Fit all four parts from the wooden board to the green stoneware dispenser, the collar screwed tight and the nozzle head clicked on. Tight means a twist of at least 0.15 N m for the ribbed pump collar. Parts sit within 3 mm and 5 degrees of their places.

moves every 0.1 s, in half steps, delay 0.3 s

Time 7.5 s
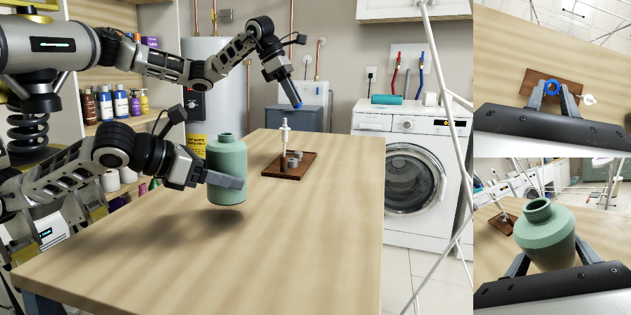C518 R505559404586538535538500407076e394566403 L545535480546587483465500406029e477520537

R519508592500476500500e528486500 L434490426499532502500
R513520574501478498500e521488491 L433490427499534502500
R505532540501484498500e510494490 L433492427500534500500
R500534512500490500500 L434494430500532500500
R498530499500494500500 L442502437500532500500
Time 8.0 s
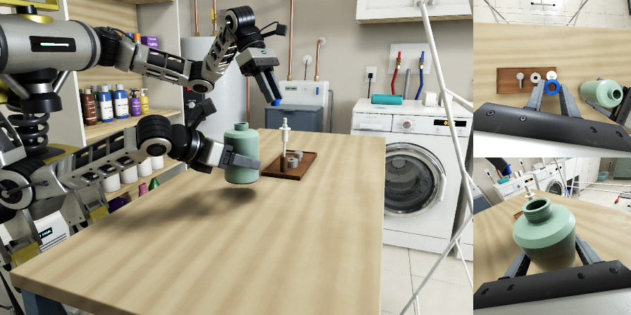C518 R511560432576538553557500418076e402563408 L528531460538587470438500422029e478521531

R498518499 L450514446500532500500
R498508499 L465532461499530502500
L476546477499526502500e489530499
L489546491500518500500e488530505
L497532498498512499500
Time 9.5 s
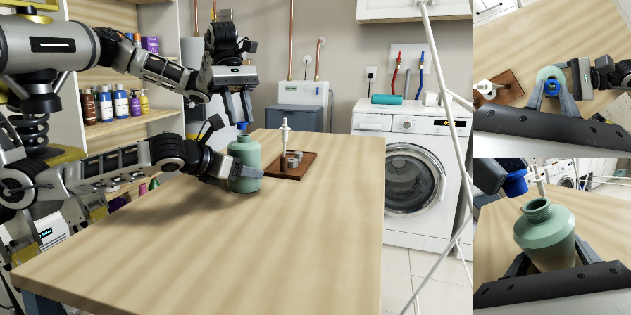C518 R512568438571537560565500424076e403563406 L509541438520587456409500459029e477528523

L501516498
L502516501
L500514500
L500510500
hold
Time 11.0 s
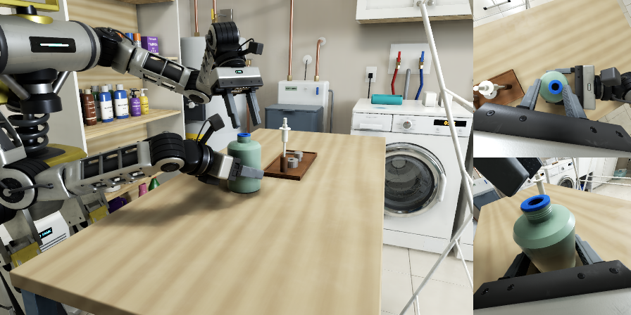C518 R512568438571537560565500424076e403563406 L513541437524588459414500449038e478527520

L565476560502466501496
L558486556502466501500
L549496547503468502500
L531512527502476501500
L511522509502486501500
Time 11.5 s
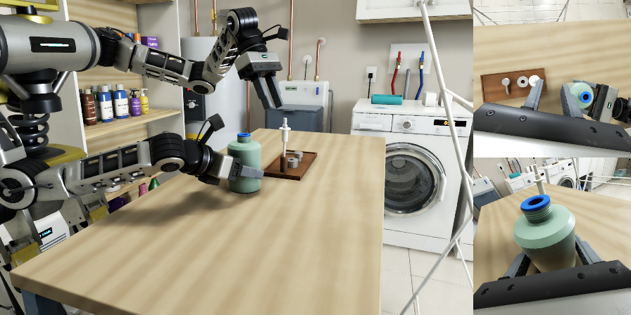C518 R512568438571537560565500424076e403563406 L530534453534589470435500424034e480521524

L501518503502494501500
L500506500501498498500
hold
L498500499500500500500
hold
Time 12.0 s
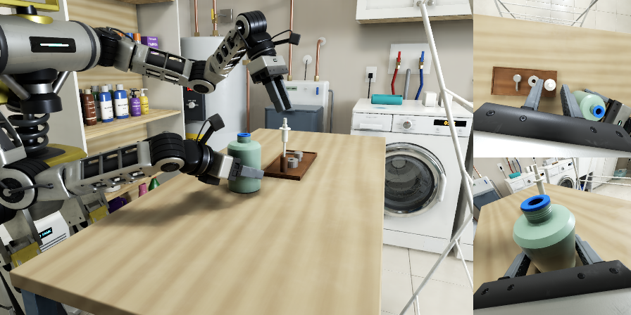C518 R512568438571537560565500424076e403563406 L535537458537590477448500415034e480520524

L500506500
L500516500500500500503
L500526500
L500530500500500500494
L502526501
L500520500
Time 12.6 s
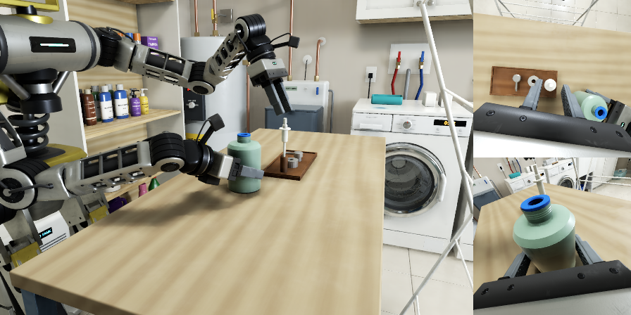C518 R512568438571537560565500424076e403563406 L535539458538590478448500415037e480521525

L500510500
hold
hold
L500500500500500500469
hold
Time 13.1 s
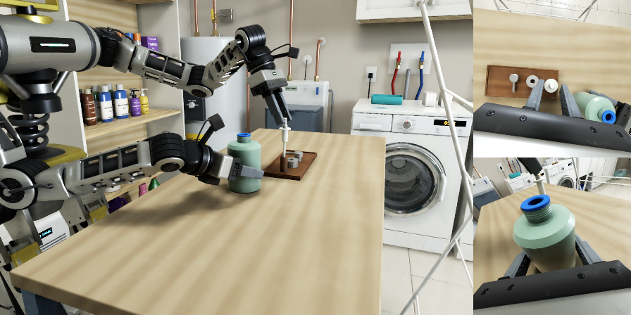C518 R512568438571537560565500424076e403563406 L535544458538590478448500415031e478524526

hold
hold
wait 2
L500488500500502500500
L500474500500506500500
L500454500500510500500e507484492
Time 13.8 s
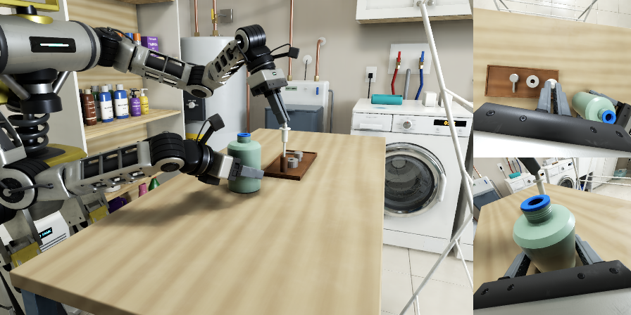C518 R512568438571537560565500424076e403563406 L535544458538590478448500415007e478524526

L500440500500514500500
L499426497500518500500
L496418495500520500500
L481416485500522500500
L467422474500524500500
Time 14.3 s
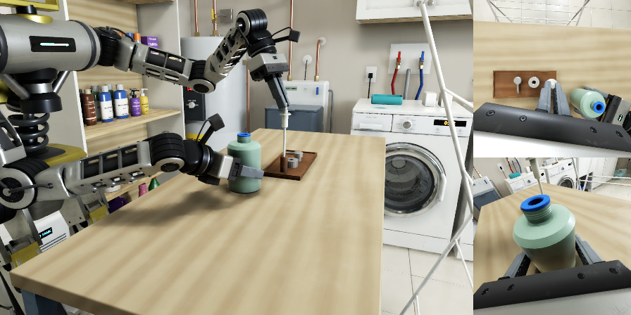C518 R512568438571537560565500424076e403562406 L535533458536590474441501420007e480520525

L447440460500524500500e510458487
L430458449500522500500e507452500
L425470446500522500500e505456499
L427474447499522502500e505466482
L436484452499520502500
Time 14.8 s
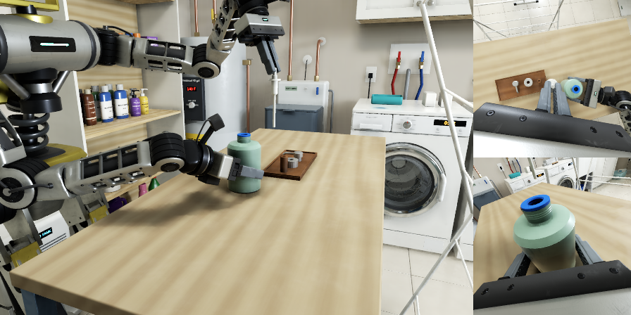C518 R512568438571537560565500424076e403562406 L526513451530590467425501434007e483508521

L448496461499518502500e502492485
L469512478499514502500e500496500
L489520491500510500500e499496509
L498516499
hold
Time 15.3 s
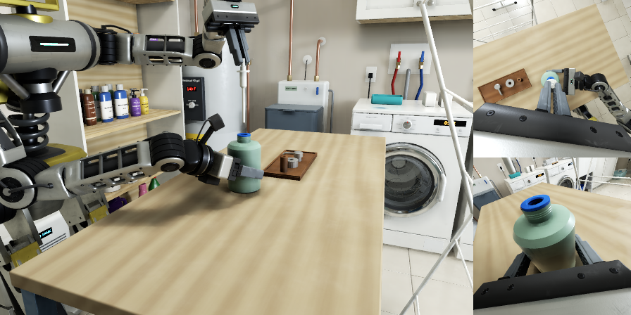C518 R512568438571537560565500424076e403562406 L508509439523590462414500449007e484501518

hold
L508506491
L513518482
L508540486
L503560495
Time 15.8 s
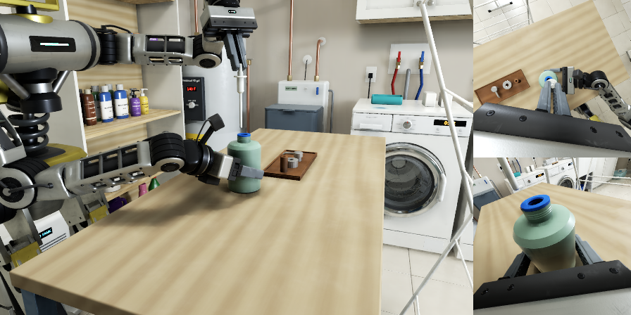C518 R512568438571537560565500424076e403562406 L508511438522590461412500452007e484501519

L503570499
L500570500
L500558500
L500542500
L500532500
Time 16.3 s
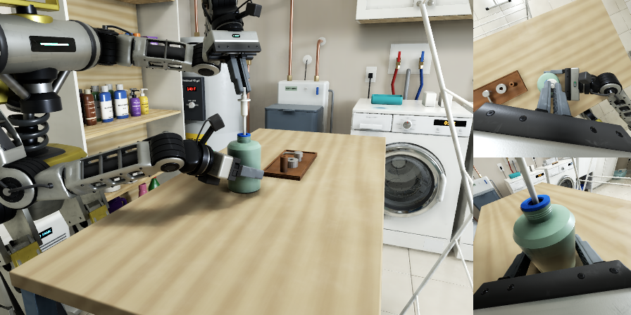C518 R512568438571537560565500424076e403562406 L510525435521590462412500452007e484507519

L500528500
L500530500
L499536502
L500532500
L500526500
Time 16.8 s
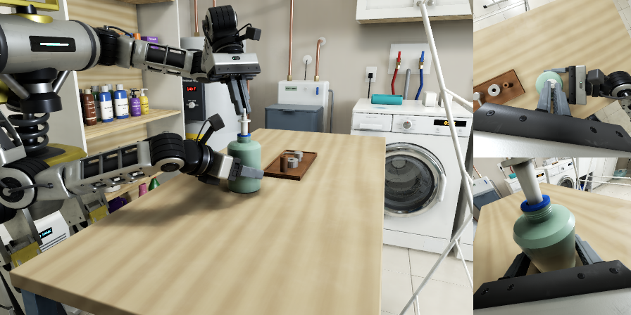C518 R512568438571537560565500424076e403562406 L509535435522590461412501452007e482513522

L500514500
hold
L500504500
hold
L500504500502500501514
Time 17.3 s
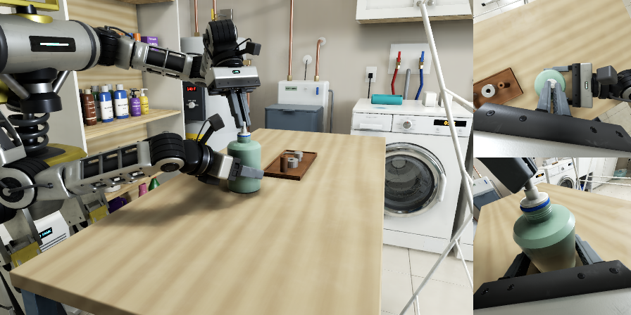C518 R512568438571537560565500424076e403562406 L509542435522590461412500452007e481516523

L500504500502500501513
L500500500500500500500
hold
L500496500500498500500
L500486500501492503500
L503474502501486505507
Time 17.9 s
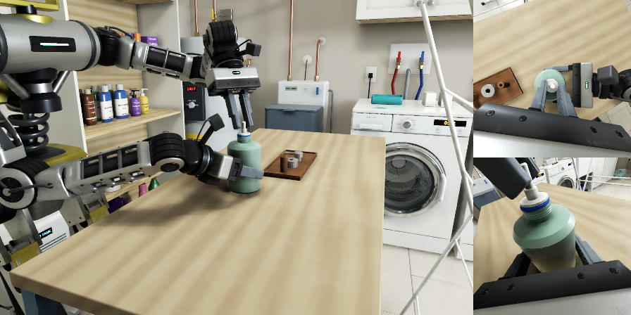C518 R512568438571537560565500424076e403562406 L509542436521590461412500452020e481516523

L508468509504478509500
L515470518506470510511
L528488528505466512500
L538506538505466512505
L545518546505466512500
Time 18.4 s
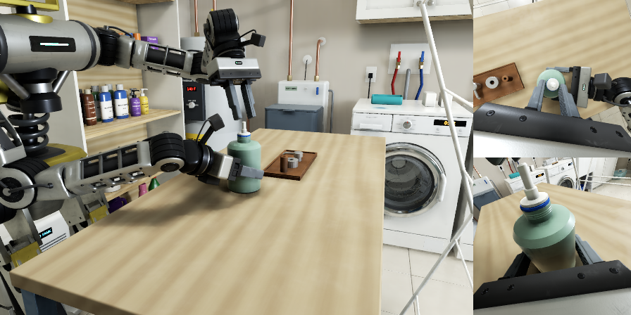C518 R512568438571537560565500424076e403562406 L511537437522592466420497440031e482513521

L547520547506466510504
L547522547506466510500
L545522546505466512505
L545522546505466512500
L545520546506468513504
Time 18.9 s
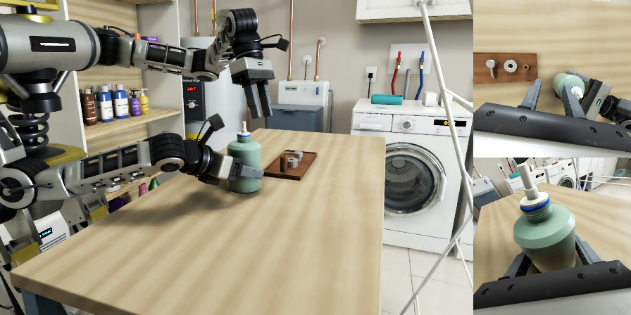C518 R512568438571537560565500424076e403562406 L522539448521595478444493418040e483511522

L543522545507468511500
L542524543506466510505
L537528540506466510500
L530534533506466510500
L523542525505466512500
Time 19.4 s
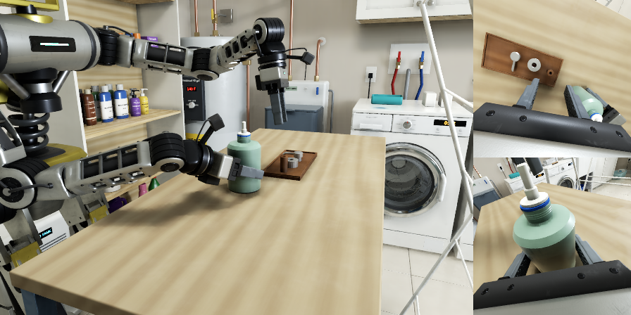C518 R512568438571537560565500424076e403562406 L534546461514598489473493404054e483511522

L517548519505466512500
L509556512506468510500
L504558509506468510500
L500548504504474509500
L499534502501482505500
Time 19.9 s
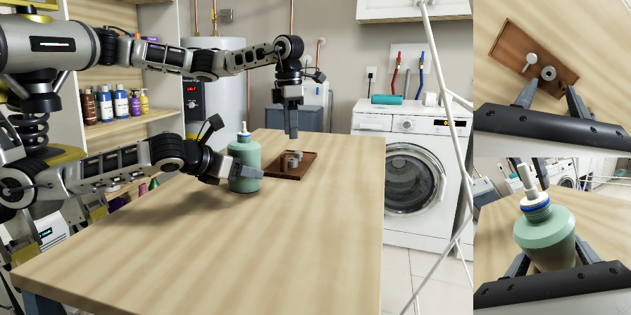C518 R512568438571537560565500424076e403562406 L541557468505600497506497400054e483511516

L500518500
L501506498500498500500
hold
hold
hold
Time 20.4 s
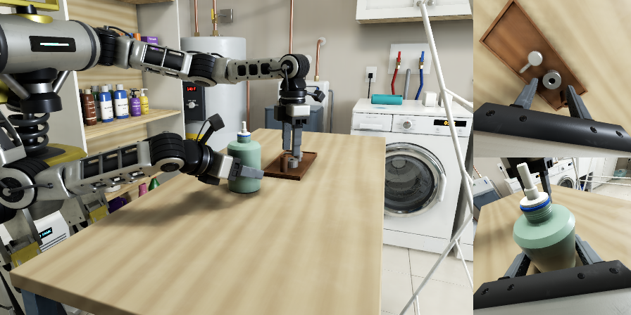C518 R512568438571537560565500424076e403562406 L541566469500600500524500403054e483514511

hold
L499508502
L499516502500500500503
L499526502
L500530500500500500494
L502526501
L502518501
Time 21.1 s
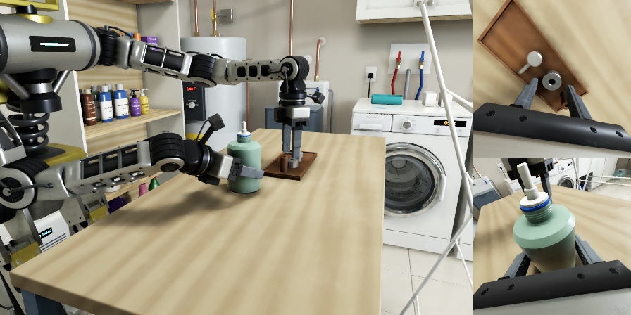C518 R512568438571537560565500424076e403562406 L541568469500600500524500403057e483515511

L502510501
L500504500
hold
L500500500500500500460
L500500500502500501460
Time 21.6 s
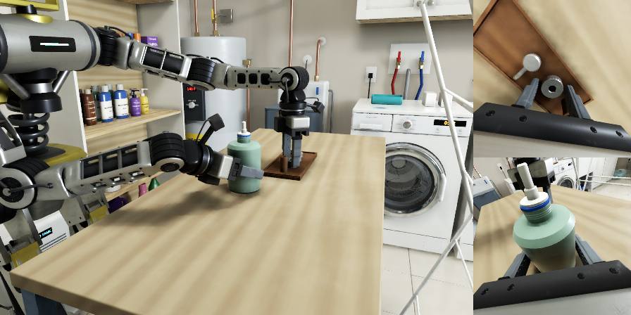C518 R512568438571537560565500424076e403562406 L541574469500600500524500403051e482517510

L500500500500500500460
L500500500500500500490
L500500500500500500490
L500500500500500500490
hold
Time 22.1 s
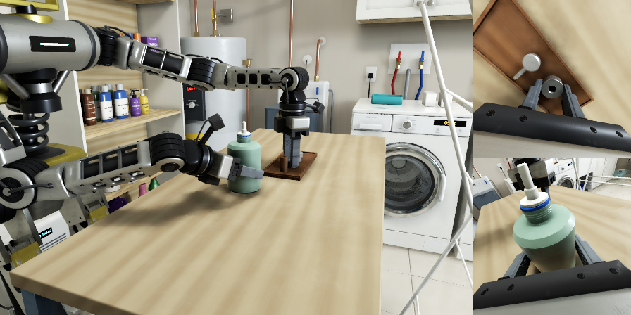C518 R512568438571537560565500424076e403562406 L541574469500600500524500403038e482517510

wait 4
L500486500500496500500
L500470500500494500500
L501450498500490500500
L499434497500484500500
L492418491500478500500
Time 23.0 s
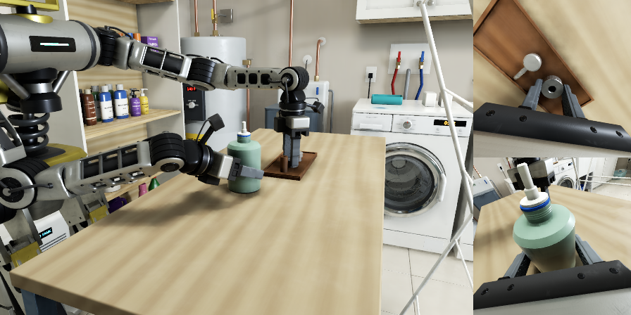C518 R512568438571537560565500424076e403562406 L541573470500600500525500403038e482517510

L483410481500474500500
L470416467502472501500
L457426455501472503500
L448440442499474502500
L441454434500474500500e502470488
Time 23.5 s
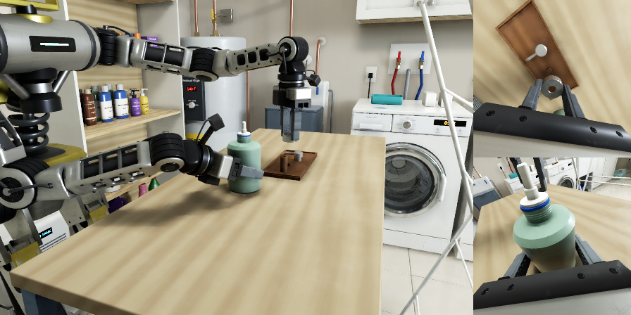C518 R512568438571537560565500424076e403562406 L539554467500600500541500409038e484510512

L439464430500474500500e504458484
L437468429499476502500e501456482
L434470430499476502500e502458473
Re498500499 L438470432500476500500e497458468
L445478439500478500500e495468469
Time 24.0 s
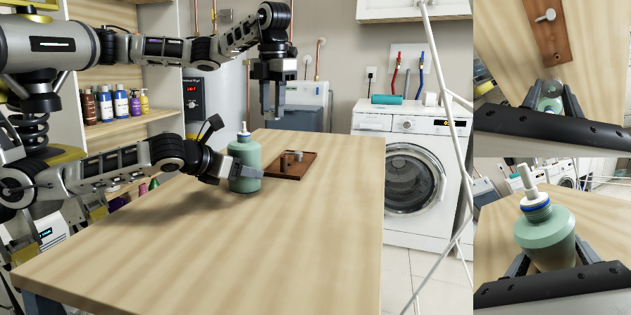C518 R512568438571537560565500424076e403562406 L525538452501600500563500422038e485502508

L455490449499480502500e496482468
L473508471499484502500
L490522490500490500500
L500518500
hold
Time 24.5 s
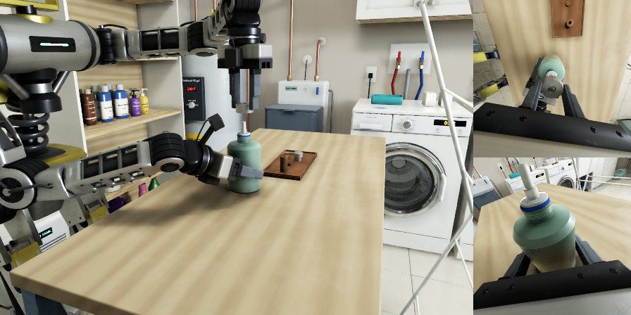C518 R512568438571537560565500424076e403562406 L509532434500600500578500437038e484493500

hold
hold
L506504506
L511512513
L509520512
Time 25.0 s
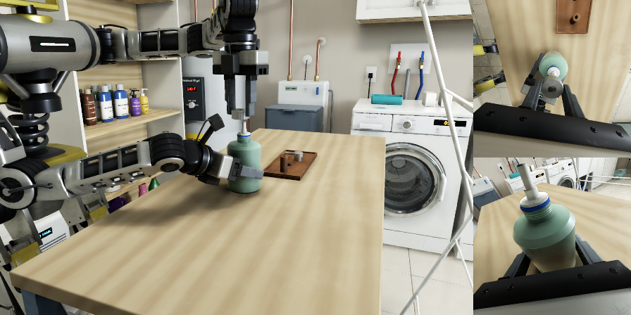C518 R512568438571537560565500424076e403562406 L508535433500600500581500441038e484494500

L504526505
L502530501
L500530500
L500524500
L500518500
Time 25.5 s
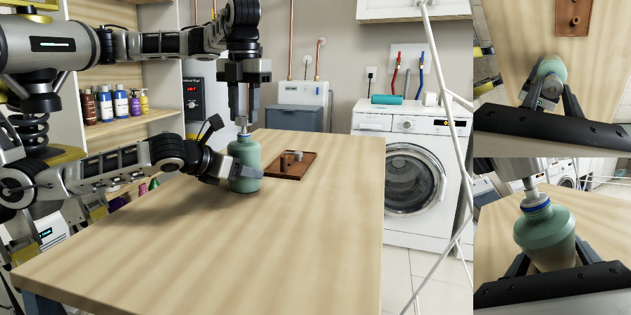C518 R512568438571537560565500424076e403562406 L509540435500600500581500441038e484496501

L500516500
L500514500
L500512500
L500504500
hold
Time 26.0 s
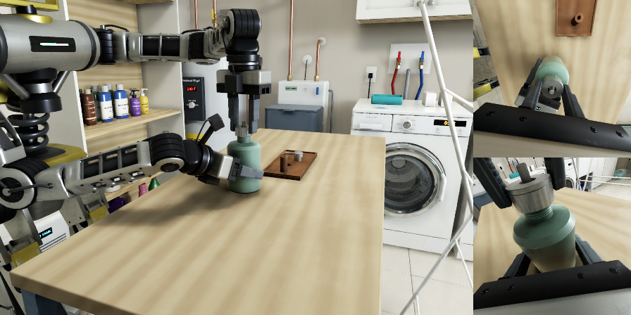C518 R512568438571537560565500424076e403562406 L509545435500600501581500441038e484499502

hold
L500504500499544502500
L501504498499586502500
L501504498500602500500
L500504500500604500500
L500504500500604500500
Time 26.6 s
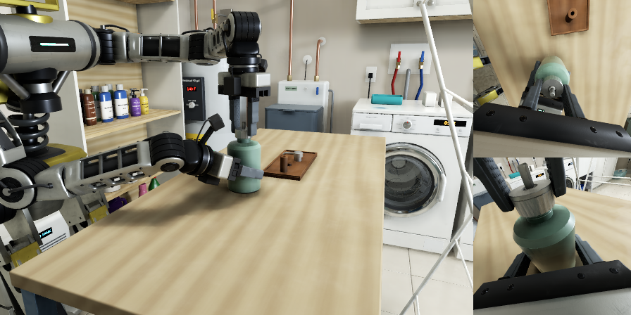C518 R512568438571537560565500424076e403562406 L509546435500600500566500425038e484500502

L501502498500604500500
L501502498500606500500
L501502498500606500500
L501502498500604500500
L501502498500604500500
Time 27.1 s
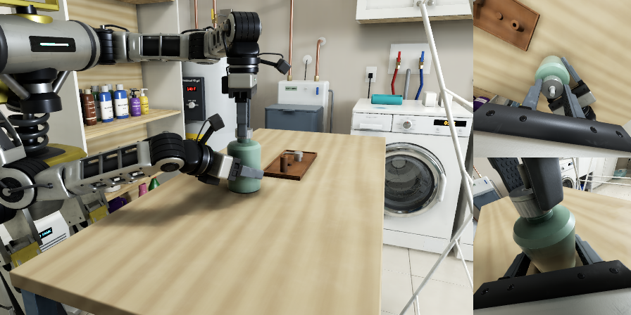C518 R512568438571537560565500424076e403562406 L509546435500600500475500403038e484499502

L501502498500604500500
L501502498500604500500
L501502498499604502500
L501502498499604502500
L501502498500604500500
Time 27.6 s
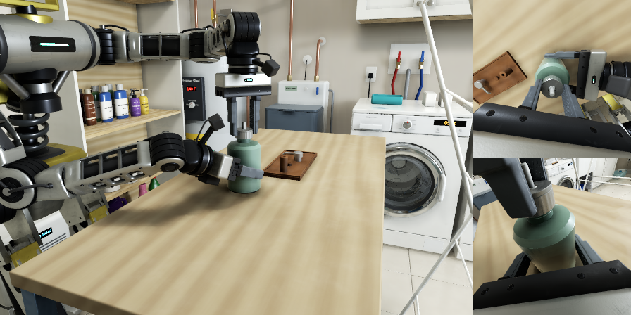C518 R512568438571537560565500424076e403562406 L509546435500600501406500467038e484498502

L501502498500604500500
L501502498499604502500
L499502497499604502500
L499502497500604500500
L498502499500604500500
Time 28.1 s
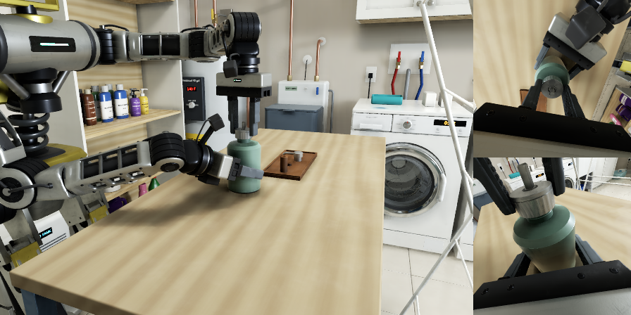C518 R512568438571537560565500424076e403562406 L509546435500600500420500560038e484498502

L500502500500604500500
L501502498500606500500
L501502498500604500500
L500502500500604500500
L500502500500604500500
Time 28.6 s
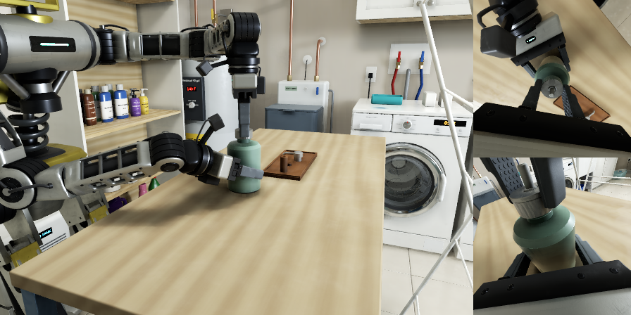C518 R512568438571537560565500424076e403562406 L509546435500600500506500600038e484497503

L500502500500596500500
L500502500500560500500
hold
hold
hold
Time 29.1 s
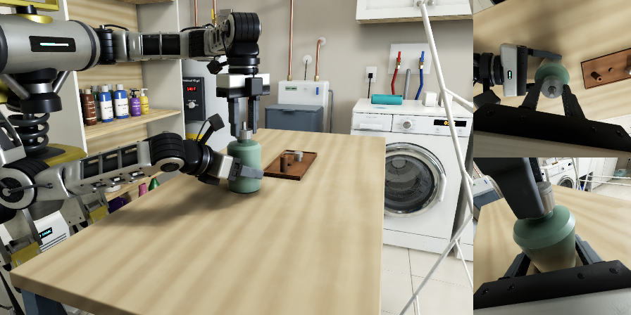C518 R512568438571537560565500424076e403562406 L509546435500600500583500556038e484497503

L500502500500500500515
L500502500500500500510
hold
hold
L501498498500476500500
L501498498500432500500
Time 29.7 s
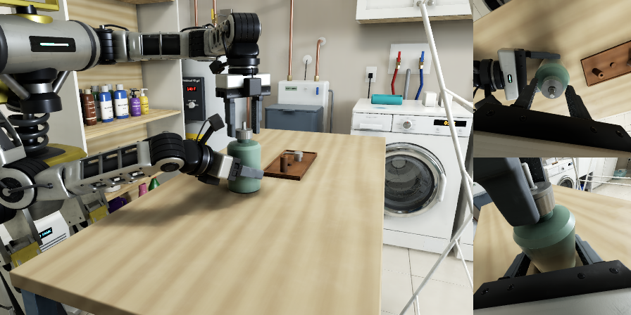C518 R512568438571537560565500424076e403562406 L509547435500600500585500553049e484497503

L500500500500402500500
L500500500500392500500
L500500500500392500500
L500500500500392500500
L500500500500392500500
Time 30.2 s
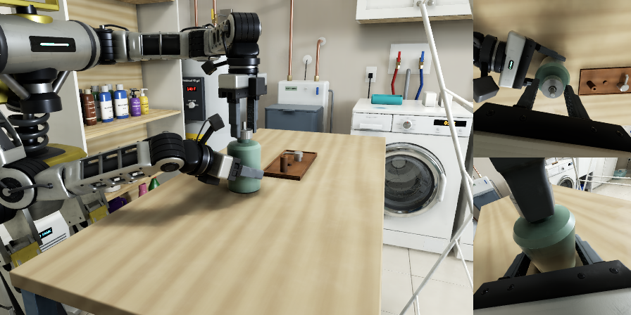C518 R512568438571537560565500424076e403562406 L509546435500600500555500584048e484497503

L500500500500392500500
L500500500500392500500
L500500500500392500500
L500500500500392500500
L500502500500392500500
